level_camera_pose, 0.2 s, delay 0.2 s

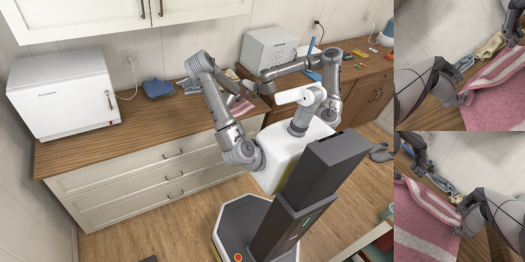R 293 892 1246, -30 90 32, -61 -44 66, 40, tips 14 23 134, 25 78 136, 7 79 136, -11 79 131. L 121 890 1159, -18 90 40, 37 44 -82, 41, tips 14 -22 134, 25 -79 135, 6 -79 135, -11 -79 132. Base. Camera 1375, 2 71 71, 100 -3 0
R573723562470590532439456566040t500500500i500500500m500500500r500500500 L530722540482590540537544418041t500500500i500500500m500500500r500500500 B500500500

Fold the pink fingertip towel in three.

R575723559482596520434473571040 L532723536489596524540527412046t499505501i501500500m501500500
